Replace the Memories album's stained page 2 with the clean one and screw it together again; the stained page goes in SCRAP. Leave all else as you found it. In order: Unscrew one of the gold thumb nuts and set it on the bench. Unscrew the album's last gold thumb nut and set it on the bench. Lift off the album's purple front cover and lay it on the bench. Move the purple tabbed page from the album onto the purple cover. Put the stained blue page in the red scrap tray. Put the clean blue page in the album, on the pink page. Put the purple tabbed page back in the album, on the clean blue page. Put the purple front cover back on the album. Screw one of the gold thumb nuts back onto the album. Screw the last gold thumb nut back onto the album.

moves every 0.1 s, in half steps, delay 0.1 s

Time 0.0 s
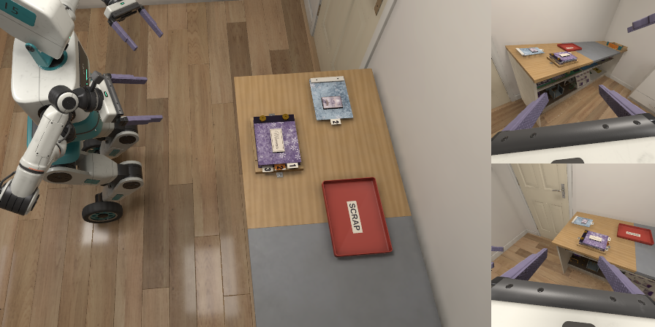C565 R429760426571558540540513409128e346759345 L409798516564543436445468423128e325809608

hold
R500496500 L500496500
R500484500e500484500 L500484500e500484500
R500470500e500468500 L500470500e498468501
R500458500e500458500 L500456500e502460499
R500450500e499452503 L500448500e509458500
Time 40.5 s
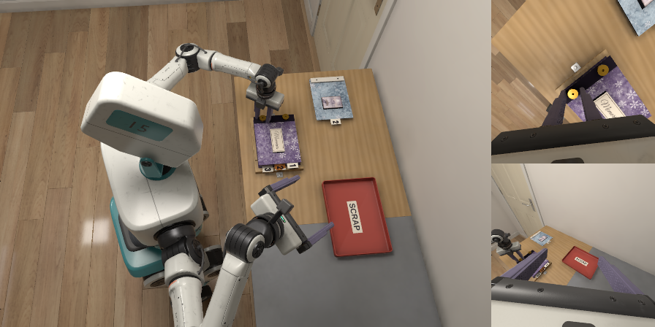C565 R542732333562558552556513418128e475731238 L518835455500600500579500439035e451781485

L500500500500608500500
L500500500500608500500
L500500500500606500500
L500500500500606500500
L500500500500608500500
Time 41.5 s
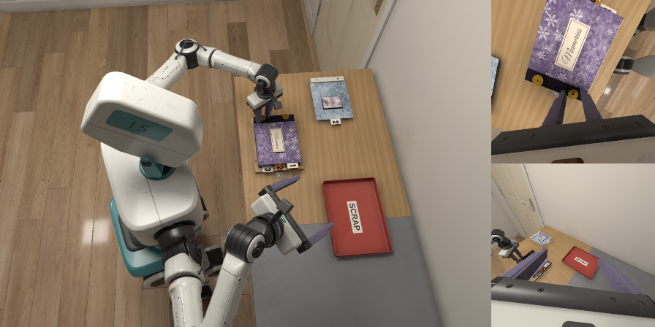C565 R542732333562558552556513418128e475731238 L518835455500600500409500459035e451778486

L500500500500608500500
L500500500500606500500
L500500500500606500500e499486503
L500500500500608500500
L500498500500608500500
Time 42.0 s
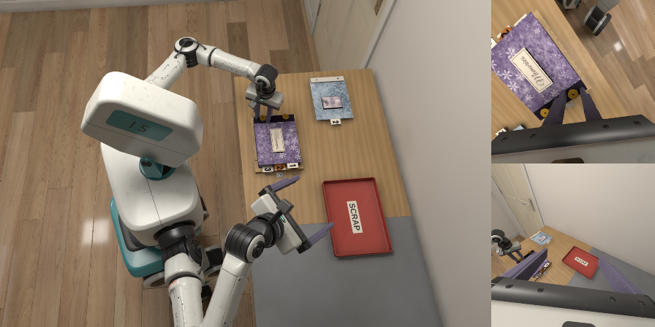C565 R542732333562558552556513418128e475731238 L518835455500600500418500557035e450775486

L500500500500606500500
L500500500500606500500
L500500500500608500500
L500500500500600500500
L500500500501562502500
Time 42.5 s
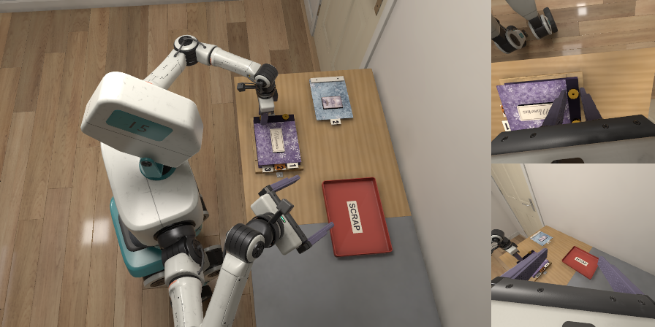C565 R542732333562558552556513418128e475731238 L518835455500600500505500600035e450774486

hold
hold
L500500500499500498465
hold
hold
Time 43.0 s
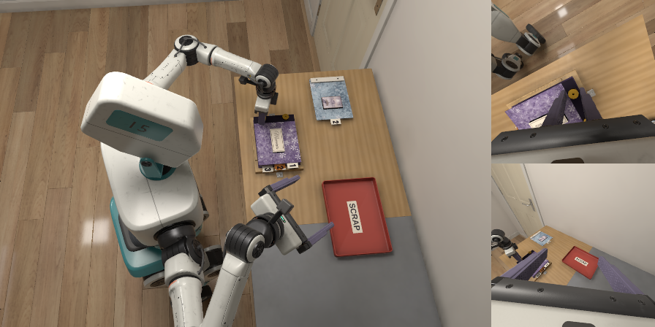C565 R542732333562558552556513418128e475731238 L518835455500600500523500597035e450774486

hold
hold
hold
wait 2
L500500500501456502500
L500500500501414502500
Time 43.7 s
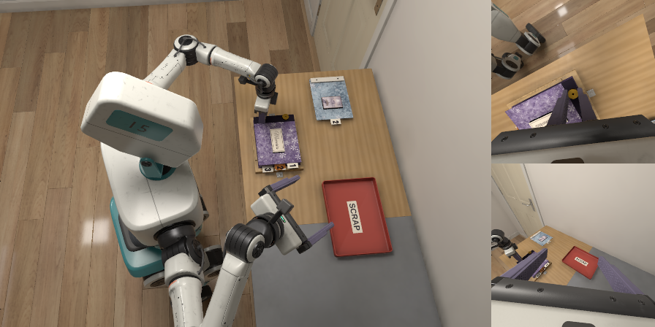C565 R542732333562558552556513418128e475731238 L518835455500600500519500598023e450774486

L500500500500400500500
L500500500500400500500
L500500500500400500500
L500500500500398500500
L500500500500398500500
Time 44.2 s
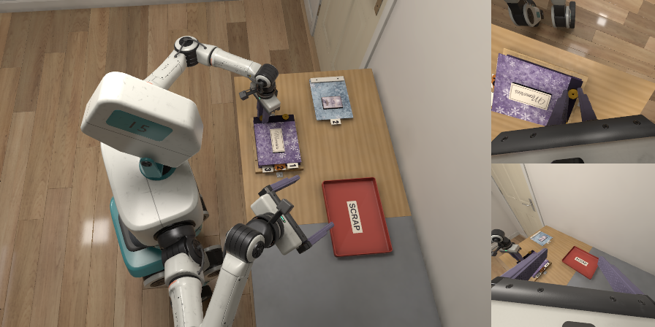C565 R542732333562558552556513418128e475731238 L518835455500600500431500572023e450776486

L500500500500400500500
L500500500500400500500
L500500500500400500500
L500500500500400500500
L500500500500398500500
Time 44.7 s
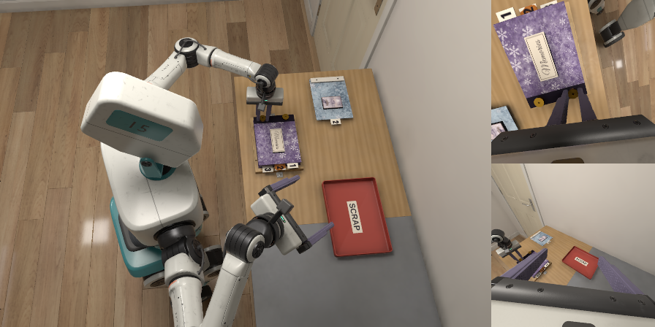C565 R542732333562558552556513418128e475731238 L518835455500600500401500484023e450777486

L500500500500398500500
L500500500500400500500
L500500500500400500500e500498500
L500500500500398500500
L500500500500398500500
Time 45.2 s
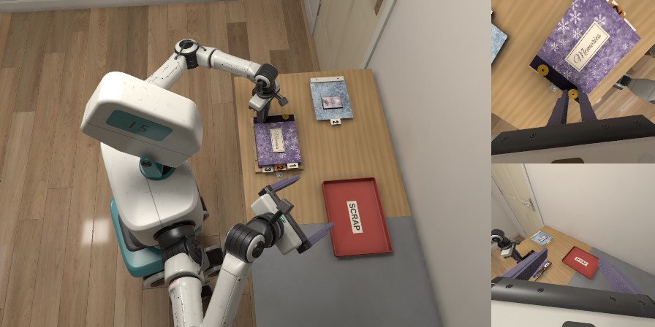C565 R542732333562558552556513418128e475731238 L518835455500600500457500410023e450778486

L500500500500400500500
L500500500500400500500
L501500502500398500500
L501500502500398500500
L500500500500400500500
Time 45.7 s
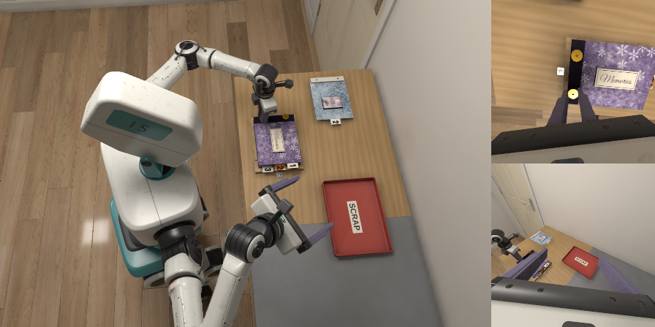C565 R542732333562558552556513418128e475731238 L518835455500600500551500414023e451780485

L500500500500400500500
L500500500500398500500
L500500500500398500500
L500500500500400500500
L500500500500400500500
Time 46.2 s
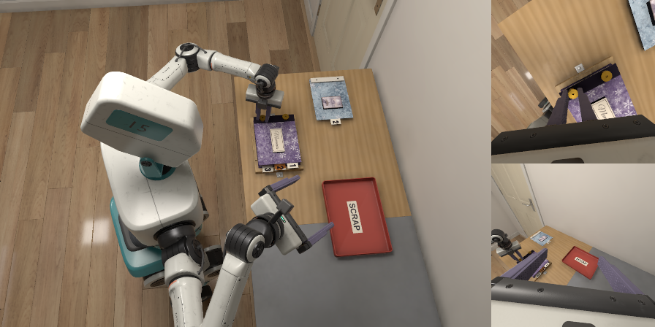C565 R542732333562558552556513418128e475731238 L518835455500600500600500493023e451782484

L500498500500404500500
L500492500500428500500
L500486500500456500500
L500488500500478500500
hold
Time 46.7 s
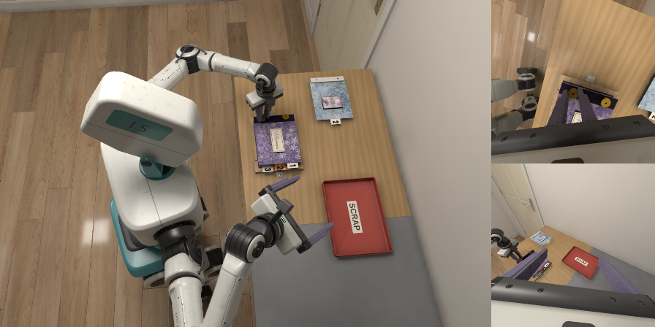C565 R542732333562558552556513418128e475731238 L518833455500600500583500556023e451783484

hold
hold
L499492519500516500500
L496486543500534500500
L494492569500538500500
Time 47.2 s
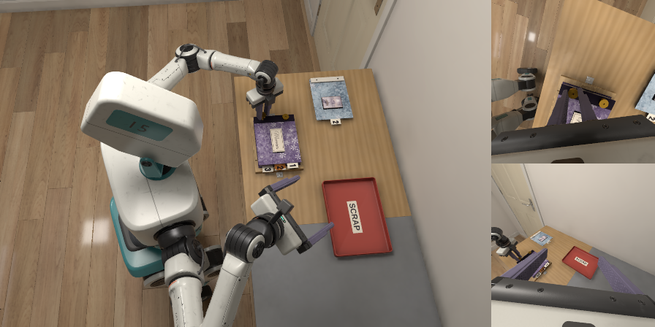C565 R542732333562558552556513418128e475731238 L518831459500600500589500546023e450782485

L493502585500538500500
L494528578500538500500
L494554557502538499500
L496566531502538499500
L498562510502534499500
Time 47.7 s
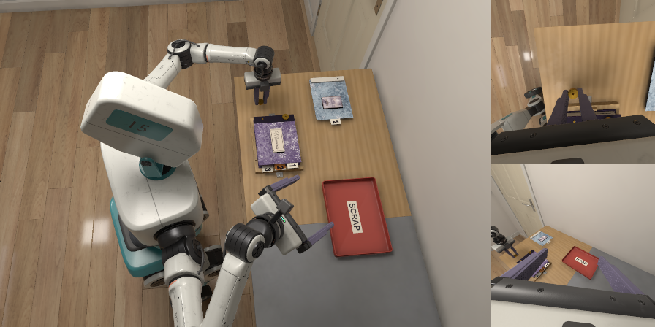C565 R542732333562558552556513418128e475731238 L516841477500600500599500511023e443783488

L500544500500522500500
L500526500500508500517
L500512500
hold
hold
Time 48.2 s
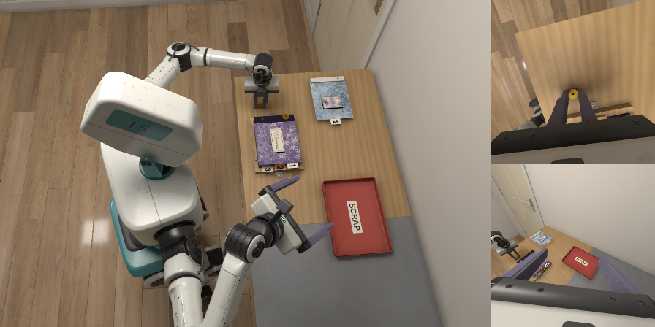C565 R542732333562558552556513418128e475731238 L516847477500600500600500502024e442785488

hold
hold
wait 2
L500500500500546500500
L500500500500592500500
L500500500500608500500
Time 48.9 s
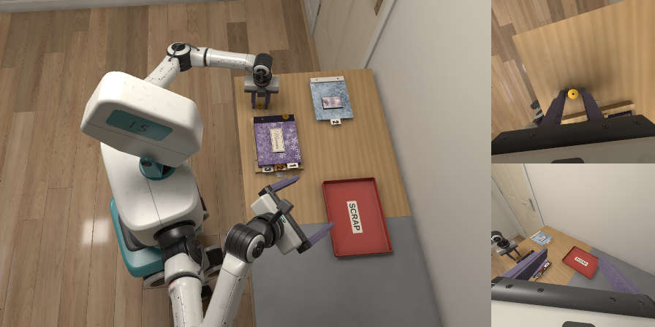C565 R542732333562558552556513418128e475731238 L516848477500600500597500477040e442784488

L500500500500608500500
L500500500500608500500
L500494500500604500500
L500470500500576500500
L502442499500546500508
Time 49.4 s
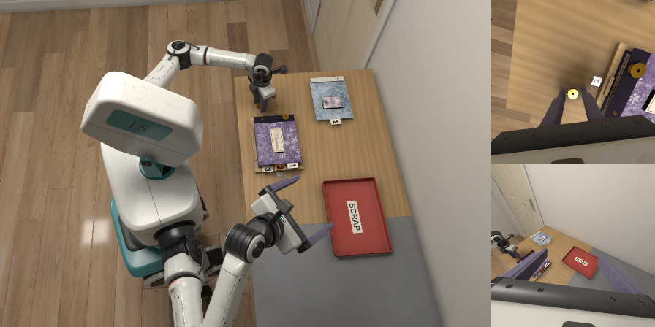C565 R542732333562558552556513418128e475731238 L516846477500600500535500406040e442782489

L510420493500532500500
L520412482500530500500
L544434463500530500500
L566466445498528501500
L579490435500528500500
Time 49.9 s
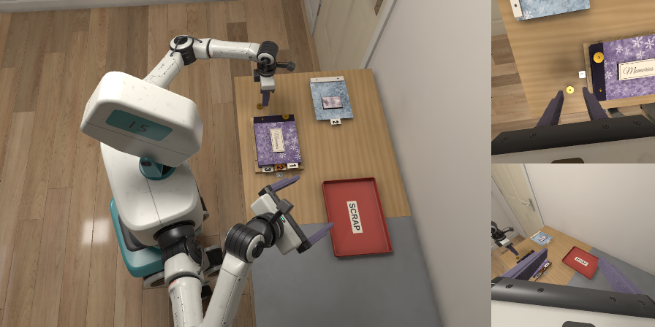C565 R542732333562558552556513418128e475731238 L523827471500600500503500400048e454775484

L578500438500530500500
L563502448500530500500
L546502462502528499500
L524502481502516499500
hold
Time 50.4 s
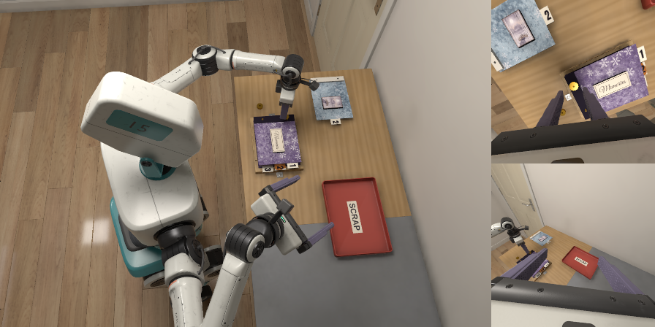C565 R542732333562558552556513418128e475731238 L540827457499600500476500403048e469773473

L501500502499500498500
hold
L500500500500506500500
L500500500500540500500
L500502500500568500496
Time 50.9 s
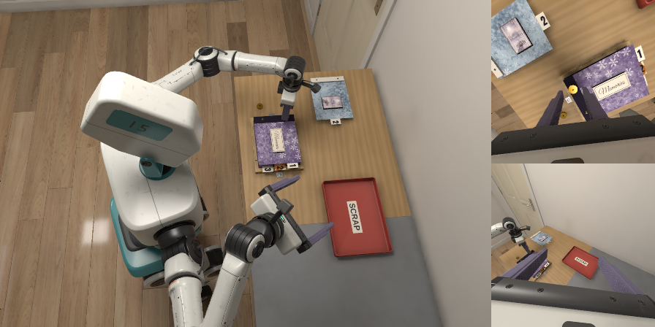C565 R542732333562558552556513418128e475731238 L541827457500600500470500405048e469773473

L500520500500548500500
L500538500500516500500
L501540502
L501532502
L500518500
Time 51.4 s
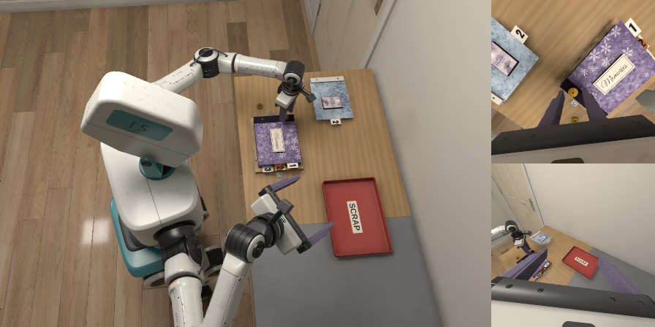C565 R542732333562558552556513418128e475731238 L541834457500600500444500417044e468776473

hold
hold
L500500500500500500460
L500500500500500500460
L500500500500500500475
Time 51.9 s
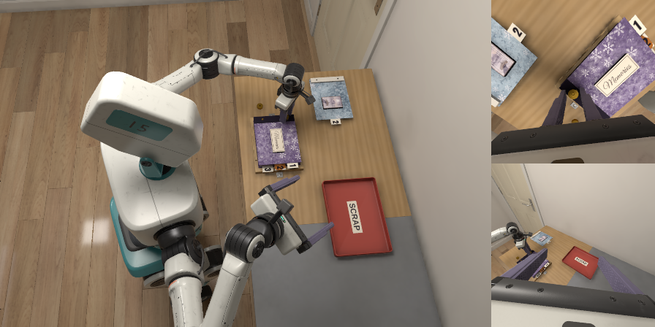C565 R542732333562558552556513418128e475731238 L541836457500600500444500417025e468776473

hold
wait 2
L500500500500456500500
L500500500500412500500
L500500500500398500500
L500500500500398500500
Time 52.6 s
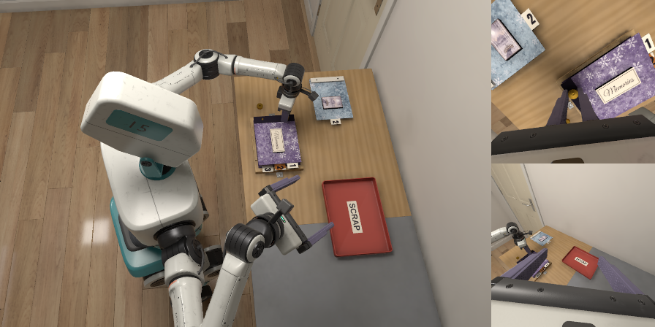C565 R542732333562558552556513418128e475731238 L541836457500600500484500401024e468777473

L500500500500396500500
L500498500500396500500
L500498500500396500500
L500500500500396500500
L500498500500396500500
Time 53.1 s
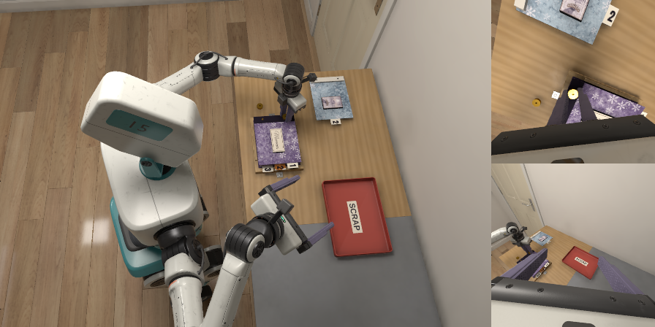C565 R542732333562558552556513418128e475731238 L541836457500600500574500432023e468779473

L500498500500396500500
L502500499500396500500
L502500499500396500500
L500498500500396500500
L500498500500396500500
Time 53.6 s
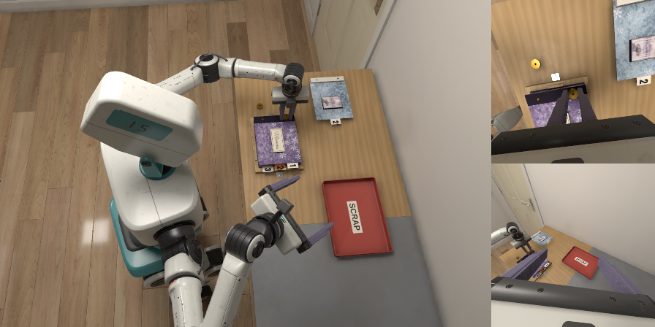C565 R542732333562558552556513418128e475731238 L541836457500600500597500525023e468781472

L500500500500398500500
L500500500500404500512
L500500500500440500500
L500500500500480500500
hold
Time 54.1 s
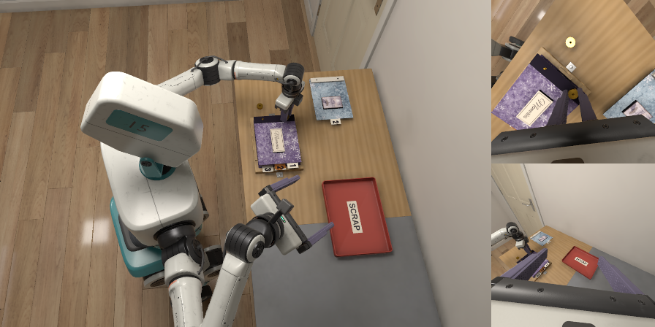C565 R542732333562558552556513418128e475731238 L541836457500600500553500585023e468783471

hold
hold
L500500500500508500500
L500498500500546500500
L500498500500586500500
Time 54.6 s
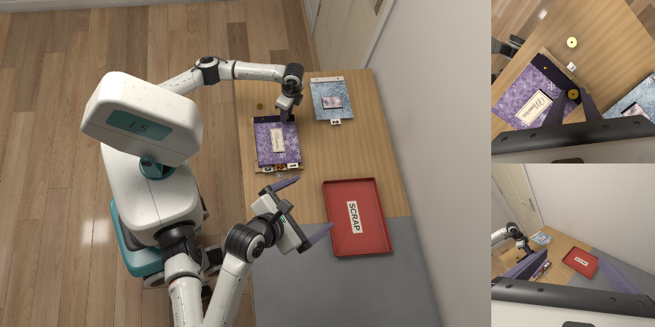C565 R542732333562558552556513418128e475731238 L541836457500600500559500581035e468782471

L498500501500604500500
L498502501500606500500
L500500500500606500500
L500500500500608500500
L500500500500608500500
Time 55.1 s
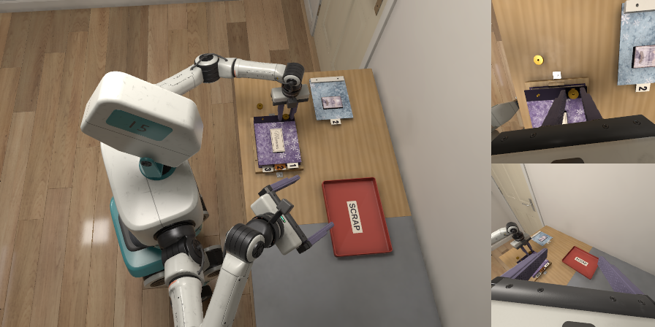C565 R542732333562558552556513418128e475731238 L541835457500600500600500496035e468779472

L500500500500606500500
L500500500500606500500
L502500499499608498500
L500500500500608500500
L500500500500606500500
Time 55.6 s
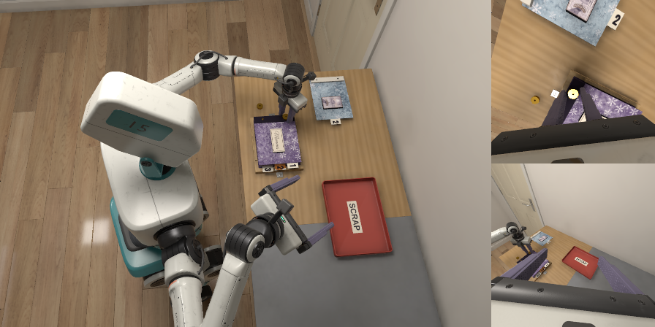C565 R542732333562558552556513418128e475731238 L541836457500600500547500412035e468777473

L502500499500606500500
L500500500500608500500
L500500500500608500500
L498500501500606500500
L500498500500606500500
